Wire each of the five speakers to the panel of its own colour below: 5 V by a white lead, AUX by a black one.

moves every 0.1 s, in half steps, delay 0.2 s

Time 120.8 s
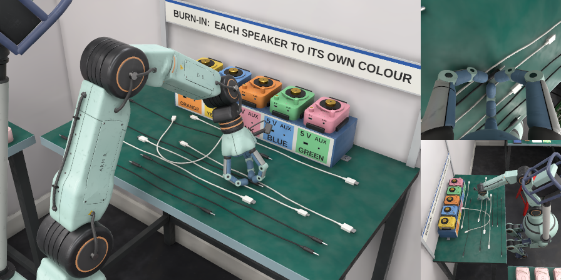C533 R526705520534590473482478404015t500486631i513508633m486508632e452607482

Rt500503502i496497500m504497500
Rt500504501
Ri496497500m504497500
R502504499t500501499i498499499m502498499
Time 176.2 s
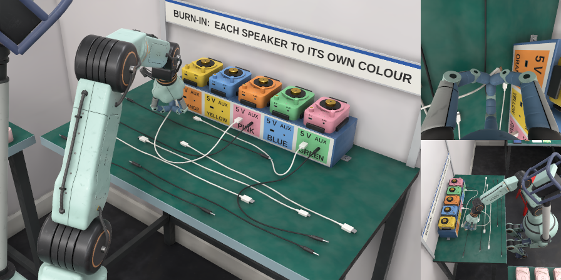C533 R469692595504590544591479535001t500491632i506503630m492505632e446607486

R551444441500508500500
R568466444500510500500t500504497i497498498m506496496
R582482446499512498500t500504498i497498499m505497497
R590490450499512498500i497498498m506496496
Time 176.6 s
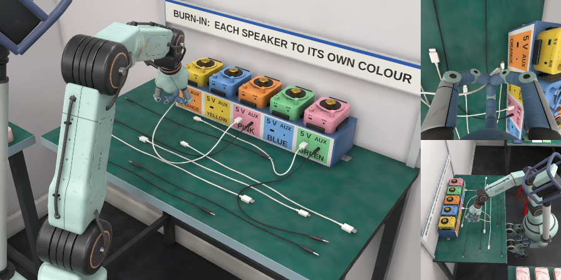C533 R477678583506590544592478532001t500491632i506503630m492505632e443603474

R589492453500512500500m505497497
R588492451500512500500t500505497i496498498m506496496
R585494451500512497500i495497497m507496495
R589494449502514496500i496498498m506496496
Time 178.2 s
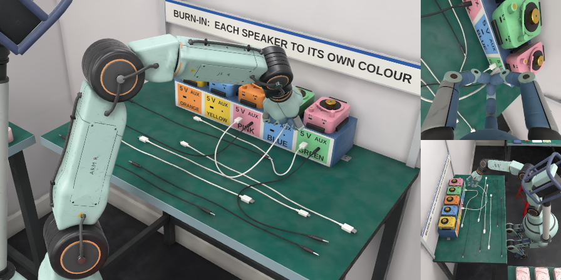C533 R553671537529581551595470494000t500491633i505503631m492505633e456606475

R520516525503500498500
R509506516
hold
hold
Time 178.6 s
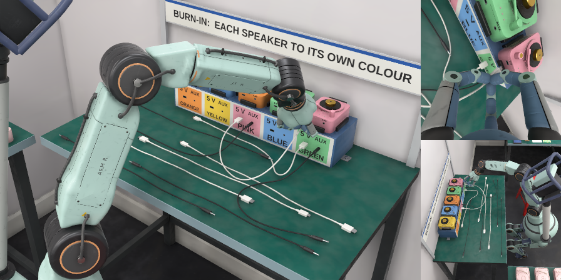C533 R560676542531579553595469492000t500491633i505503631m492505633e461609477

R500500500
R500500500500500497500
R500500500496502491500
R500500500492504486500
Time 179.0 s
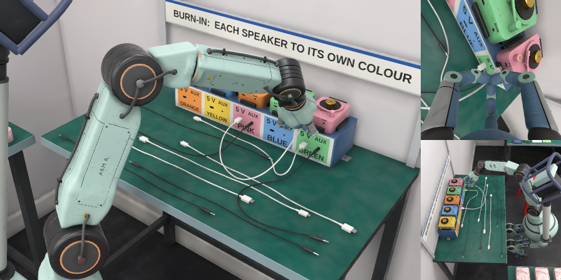C533 R560676542531579553594468492000t500491633i505503631m492505633e460608477

R502500503495502489500
R506500505498500494500
R507500507
R506500508
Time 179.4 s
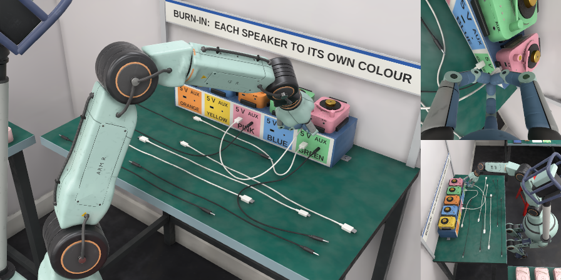C533 R560676542538578550592461492000t500491633i505503631m492505633e458608477

R506500508
R505502506
R503500505
R503498505500502500500
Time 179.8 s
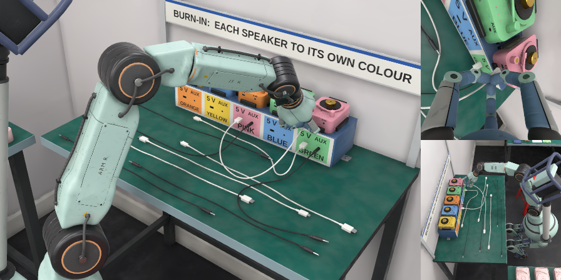C533 R562676544538578550591460492000t500491633i505503631m492505633e460608478

R502500503500506500500
R501500504499512498500
R499500506500514500500
R499500506500514500500
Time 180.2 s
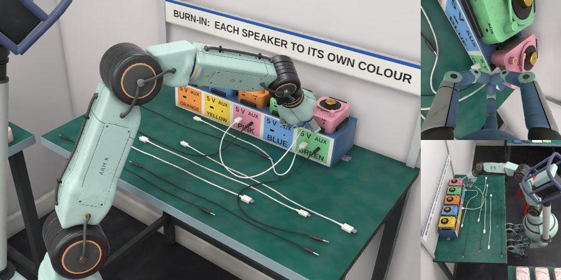C533 R562676545540578549591460489000t500491633i505503631m492505633e459608478

R499502506500512500500i495497497m507496495
R499500506500508500500t500506496i495497496m508495494
Ri494497496
hold
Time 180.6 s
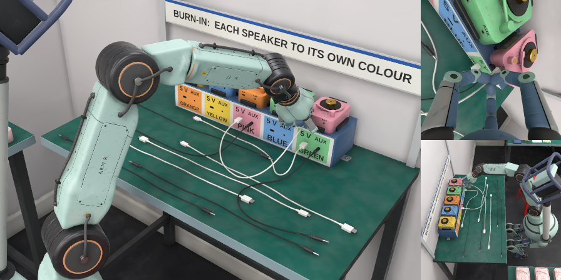C533 R562676545545578545589460481000t500491633i505503631m492505633e458608478

R501502502
hold
hold
Rt500508495i493496495m510494493
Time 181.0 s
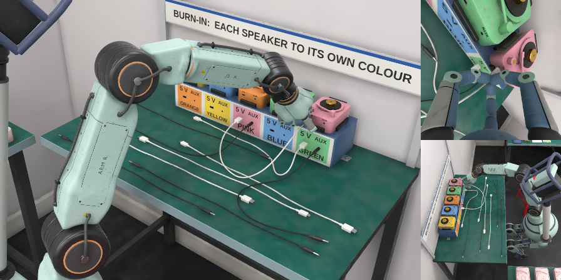C533 R562676546545578544589460480000t500491633i505503631m492505633e458608478

R502502503t500512492i488493490m515491487
R503502505t500514490i485491487m517490484
R506502508t500514489
R510502510i485491486m518489483
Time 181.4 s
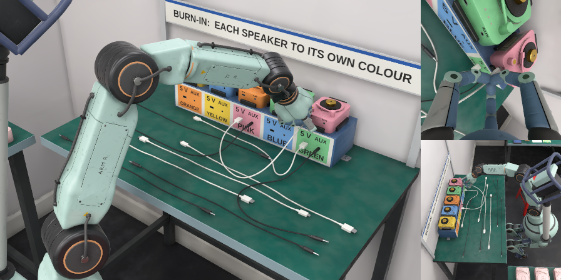C533 R562676546545578544589460480000t500491633i505503631m492505633e458608479

R511502512
R512502513
R512504516
R512504516
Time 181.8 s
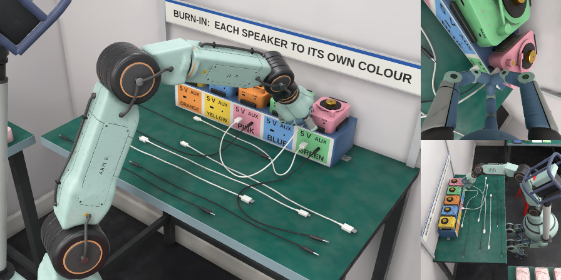C533 R562675546545578544589460480000t500491633i505503631m492505633e459609479

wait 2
R506502508t500512492i489493491m515492488
R502500503t500510494i491495493m513493491
R499500498t500509495i493496495m511494492
R497502495t500508495i494497495m510495493
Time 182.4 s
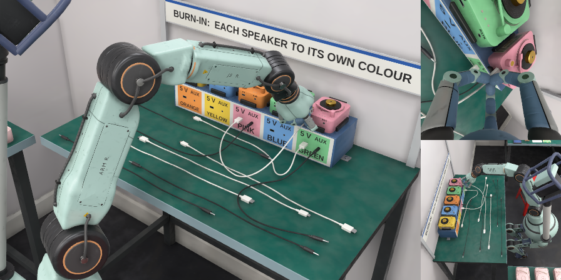C533 R562675547545578544589460480000t500491633i505503631m491504633e459608479

R497502495t500507496i495497496m508495494
Rt500504497i497498498m506497496
Rm505497496
hold
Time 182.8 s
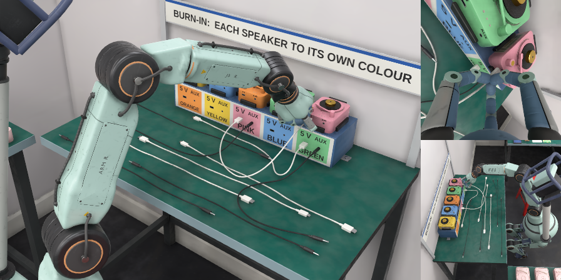C533 R562675546545578544589460480000t500491633i505503631m492505633e458608479

Ri497498498
hold
Rm505496496
R498500497t500502498i499499499m503497497
R495498494t500498499i503502500m499500498
R491488487t500493499i508504501m494502499
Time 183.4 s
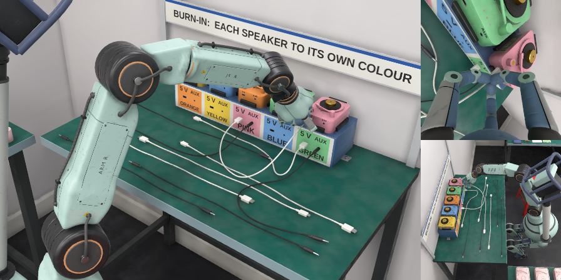C533 R562676546545578544589460480000t500491633i505503632m492505633e458608478

R487478482498500501500t500495500i506503501m495502500
R474464474492500506500t500493500i507504501m494503501
R459458470487496509500
R434476493489486508500t500497500
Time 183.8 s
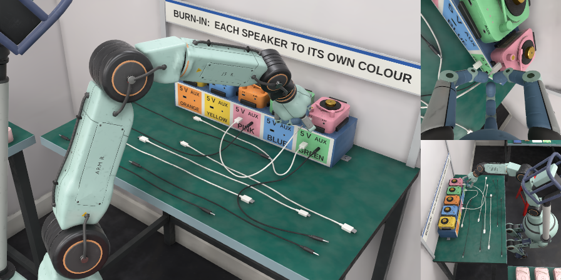C533 R558671542543580542590461481012t500485632i512507632m488507632e454606476

R414502525491474509500
R404516542493466507500
R405520543496464508500
R404520544496464508500
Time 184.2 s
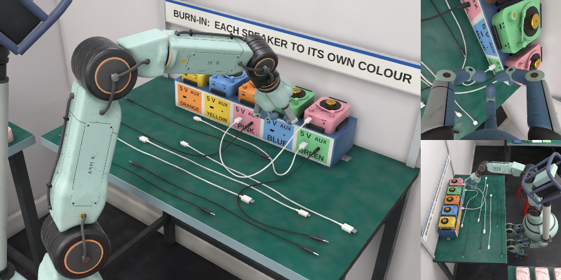C533 R541670545532585543594465499018t500482632i515509633m485508633e447603473

R405518546496466508500
R405518546496466508500
R404518544496464508500
R407518545496464505500
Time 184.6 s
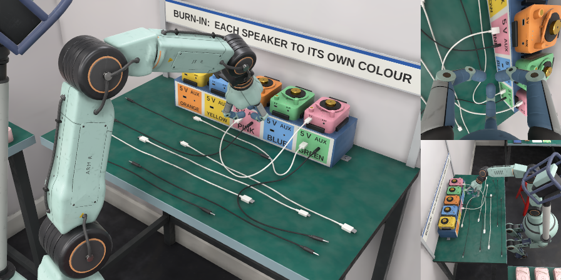C533 R519674555516587546592470525018t500482632i515509633m485508633e443602472

R408518544496464505500
R404520544497464507500
R403518543497464507500
R404516542498464504500
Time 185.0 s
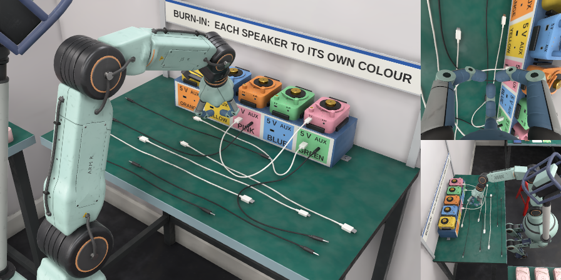C533 R498678565500589545583475549018t500482632i515509633m485508633e443602472

R404518542500464503500
R404518542500464503500
R404516542500464503500
R403516543500464503500
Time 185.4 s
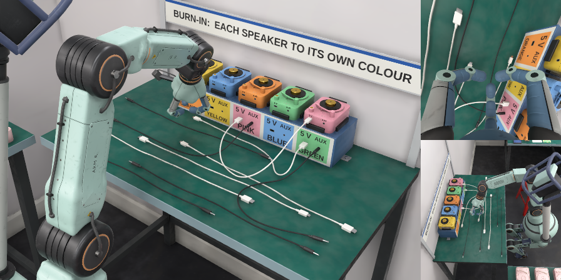C533 R477682574487590542568477570018t500482632i515509633m485508633e444603474

R403516543500464503500
R406516540501464502500
R405516539500464500500
R402516541500464500500
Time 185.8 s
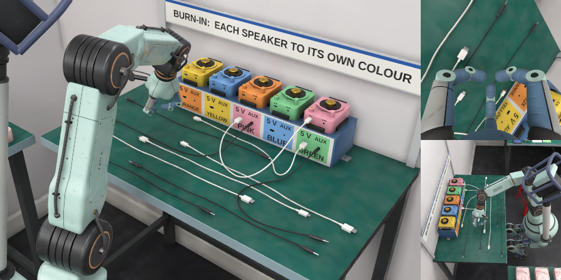C533 R455686583476590536546478586018t500482632i515509633m485508633e445605480

R404520542501466502500
R421536534501470502500
R440550526501476502500
R468552513501488502500
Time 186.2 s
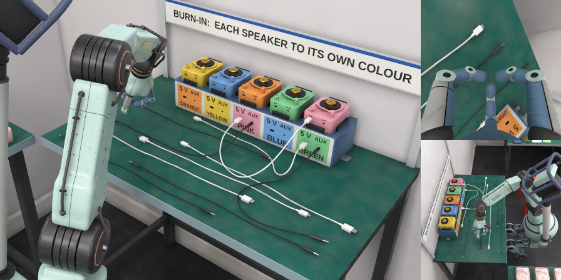C533 R435691591468590529523478595018t500482632i515509633m485508633e444609491

R491542504
R500524500
hold
hold
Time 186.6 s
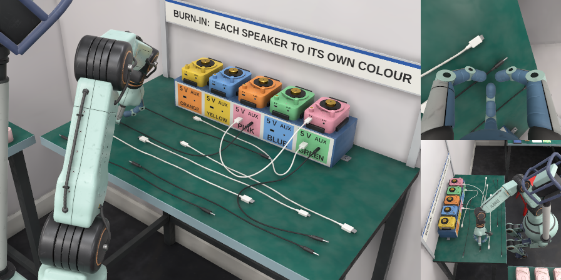C533 R430700593466590527518478596018t500482632i515509633m485508633e444611496

hold
R489506508500498500500
R477512516
R474518519498498501500
R479522515498498501500
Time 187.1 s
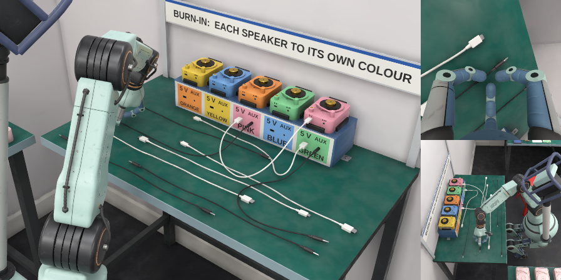C533 R429701594466590527517478596018t500482632i515509633m485508633e444612497

R489520508
R495518503
hold
R500504500
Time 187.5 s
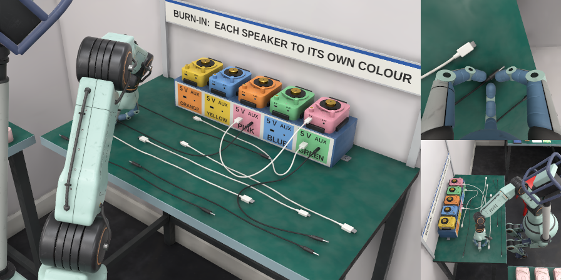C533 R425705597465590526516479596018t500482632i515509633m485508633e443614501

R500504500
Rm498501501
Rt500505501i496497500m503498501
hold
Ri496497500m503498501
Rt500499500i499500500m500499500
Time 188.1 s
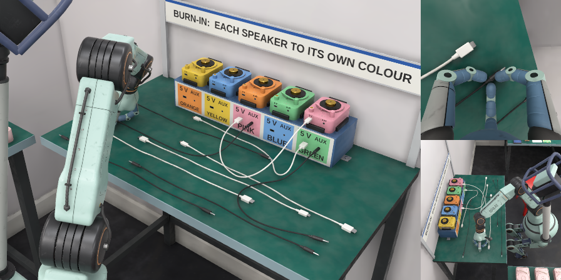C533 R425706597465590526516478596012t500486633i513507633m488507632e443614501

Rt500502498i496498498m503498498
Rt500504497i494497497m506496496
Rt500506497i492496496m507496495
Ri494497497
Ri497498499m506496496
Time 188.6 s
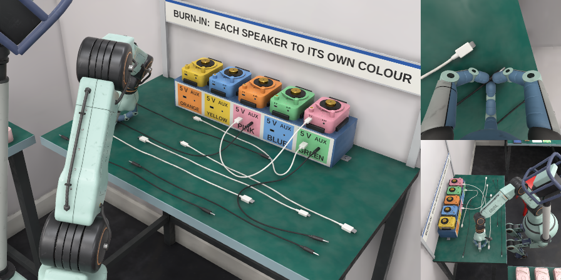C533 R425706597465590526516478596005t500489631i508505630m490506632e443614501

Rt500504498i499499501m507495495
hold
R500504500m507494495
Ri500500502m505495496
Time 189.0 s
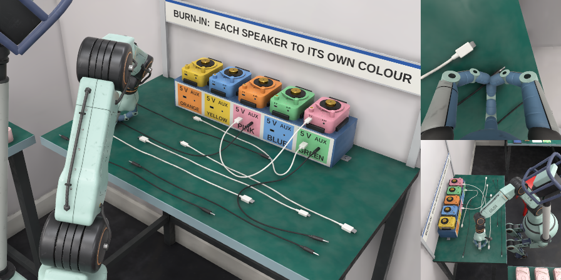C533 R425706597465590526516478596002t500490631i505503628m491506632e443614501

Rt500503498
R500502500t500504498
R500496500i499500501m506494495
R500490500t500505497
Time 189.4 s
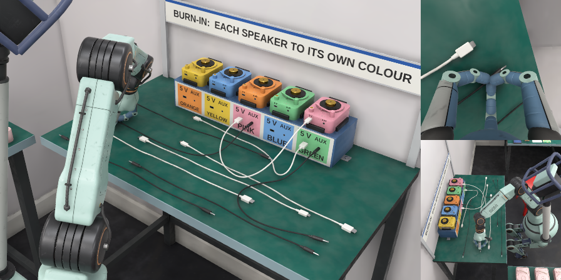C533 R425706597465590526516478596001t500490632i506503629m492505632e443614501

R502478499t500504498i497499499m505497496
R503468498i498499500m504497497
R505464497
R505468497m505497497
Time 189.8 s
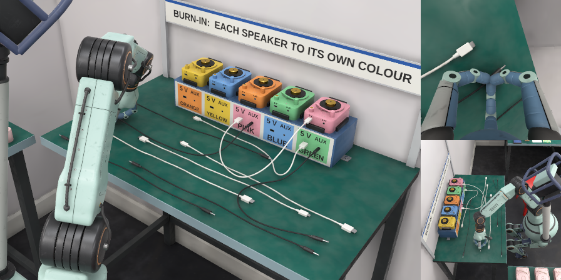C533 R426701597465590526516478596001t500490632i505503630m492505632e443613499

R503480498i498499499
hold
hold
hold
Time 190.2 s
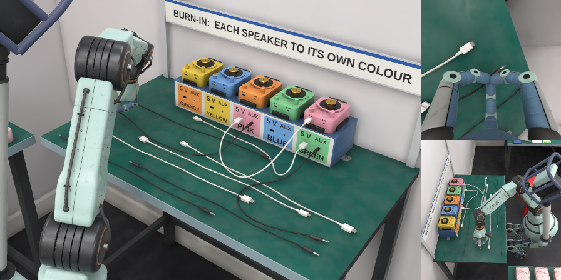C533 R426697596465590526516479596001t500491632i505503630m492505633e443612498

R508482494
R519462486
R534442476
R547432469500504500500
R561436461500512500500
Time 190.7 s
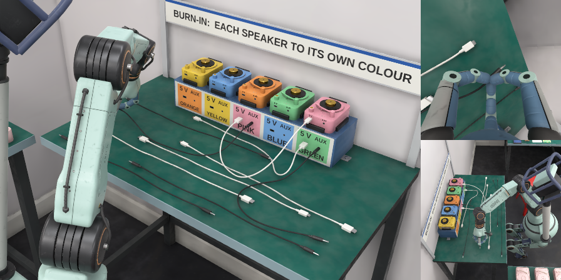C533 R429691594465590526516478596001t500491632i505503630m492505633e444610493

R576448455500520500500t500502499i499500500m503498498
R586468455500528500500t500503499i499499500
R592482456500532500500t500503498i498499499m504497497
R593492455499534498500t500504497i497498498m505496496
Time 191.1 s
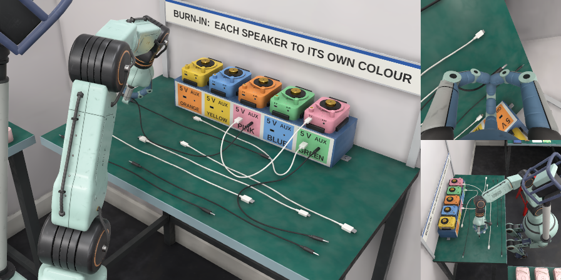C533 R444679586468590531527478594001t500491632i506503631m492505633e444605482

R593496455499536498500t500503498i498499499m505497497
R596496456499538498500t500504497i497498498m505496496
R596496456499538498500m506496495
R593496455499536498500t500505497i496497497m507495495
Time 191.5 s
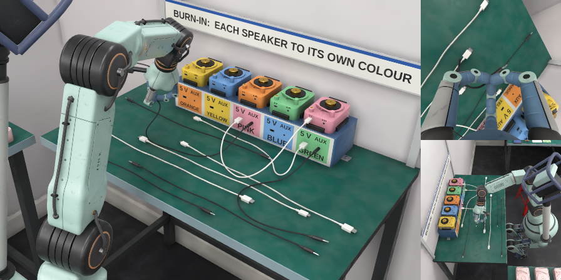C533 R465677576477590538551478583001t500491632i506503631m492505633e443603473

R596496456500536500500t500506496i495497496m507495494
R593496455500536500500
R593494455500536497500
R593494455500536497500
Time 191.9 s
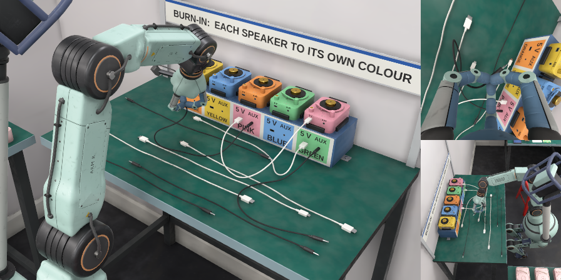C533 R486676566488589543572478566000t500491632i505503631m492505633e442602470

R593494455500536500500
R595494454500536500500
R594494452500536497500
R594494452500536497500
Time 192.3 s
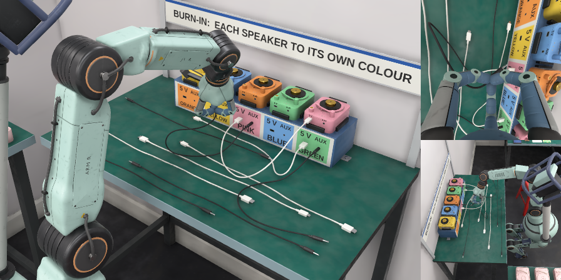C533 R507674555500589546587478544000t500491632i505503631m492505633e443602471

R592494453502536499500
R592494453502536499500
R594492452502536496500
R594492452502536496500
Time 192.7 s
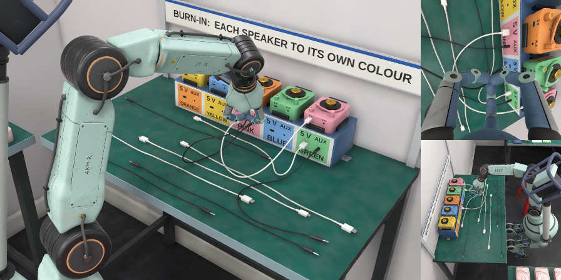C533 R528672545512588545595477519000t500491632i505503631m492505633e446603473

R592492453502536499500
R595494454502536499500
R590498460502532499500
R571514486500522497500
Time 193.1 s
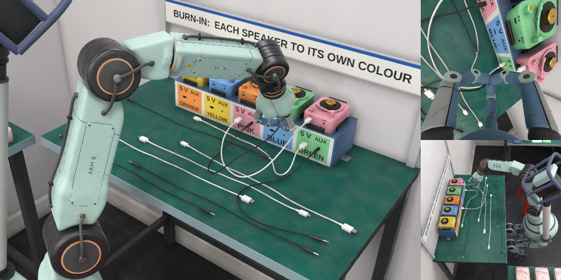C533 R549671534525588542597476492000t500491632i505503631m492505633e454606475

R549530514500512497500
R534528527
R523516525t500505497i496498497m506495495
R512508516t500504497i497498498m505496496
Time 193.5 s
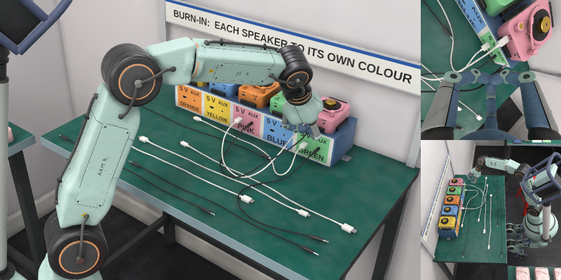C533 R563675532531587538595476478000t500491632i505503631m492505633e463610478

hold
hold
hold
R505500504
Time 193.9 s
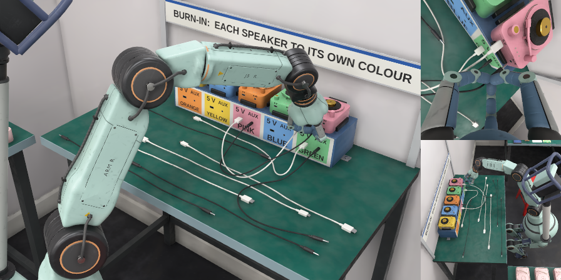C533 R565676535532587538594475478000t500491632i506503631m492505633e465611479

R511502509
R511502509
R506502505
R503502505
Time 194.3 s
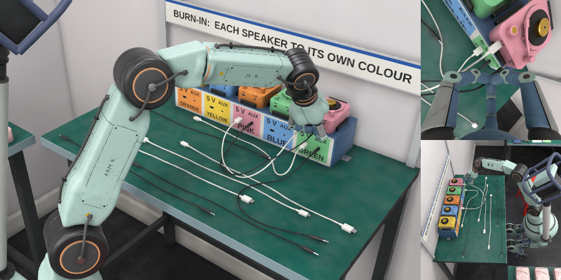C533 R567676536532587538594475478000t500491632i506503631m492505633e467612479

R505502504
R506500505
R505500506
hold
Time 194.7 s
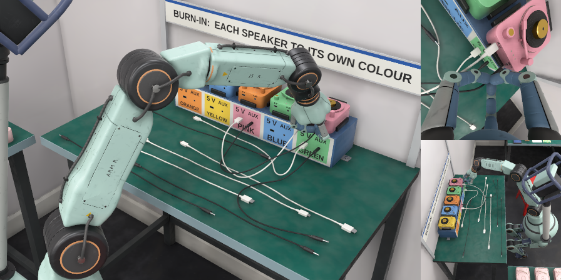C533 R568677537532587538594475478000t500491632i506503631m492505633e468613480

hold
hold
Rt500506496i494497496m508494493
R501500502t500509494i490494493m512492490
R503500505t500510493i490494492
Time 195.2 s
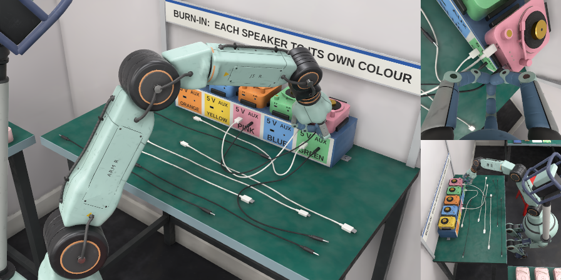C533 R568676537532587538594475478000t500491632i505503631m492505633e468613480

R506502508
R507502510t500511492i488493490m514491487
R510502510t500512491i487493489m516490486
R511502512t500514490i486492487m517489484
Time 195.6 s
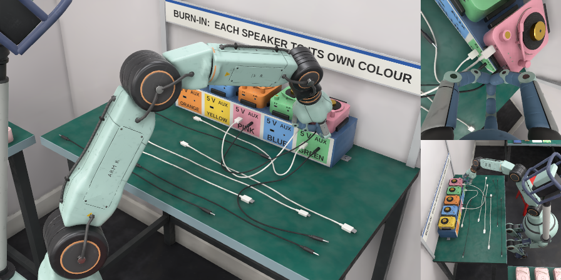C533 R569676538532587538594475478000t500491633i505503631m492505633e469614481

R509502513
R512504516
R512504513
hold
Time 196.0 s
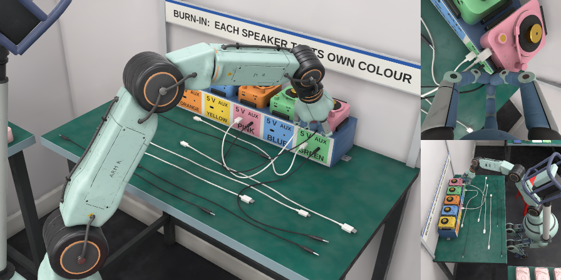C533 R570676540532587538594475478000t500491633i505503630m492504633e471615481

R509506513
hold
hold
Ri487492488
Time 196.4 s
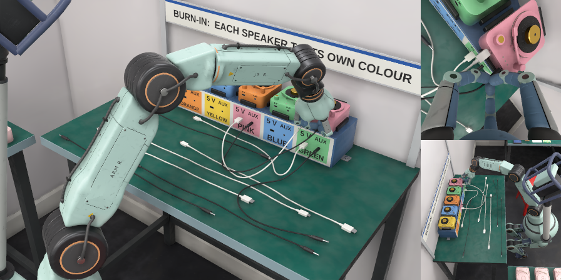C533 R570676540532587538594475478000t500491633i504503630m491504633e471615482

hold
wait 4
R507506510
R503506505t500512492i490494492m516493488
R500506500t500510493i493495494m514494490
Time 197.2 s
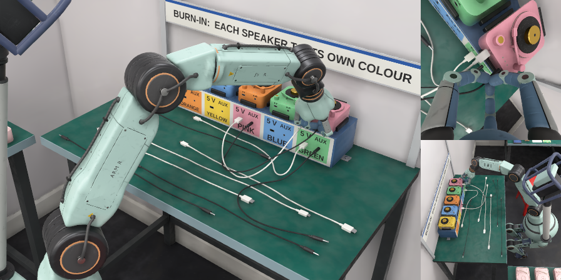C533 R570676540532587538594475478000t500491633i504503630m491503633e471615482

R498506497t500508494i494496495m512495492
R495504494t500507495i495497496m510496493
Ri496497497m509496494
Rt500506496m508496495
